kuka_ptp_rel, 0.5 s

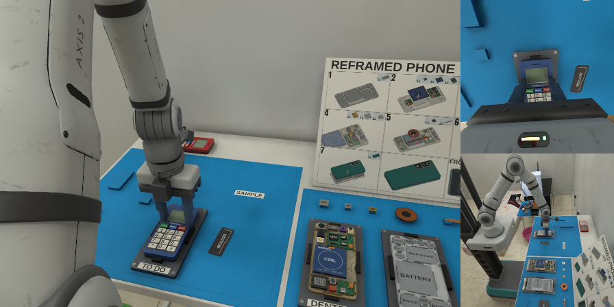R joints -16 38 125 0 17 14, 461 117 34, 0 0 -100, 3 -100 0, 45. Torso joints 537. Camera 0 -168 518, 80 27 -54, 29 -96 -6

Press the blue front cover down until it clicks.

PTP_REL {A1 0.08, A2 -8.59, A3 2.48, A4 0.65, A5 5.56, A6 -0.68}
GRIP(84.8)
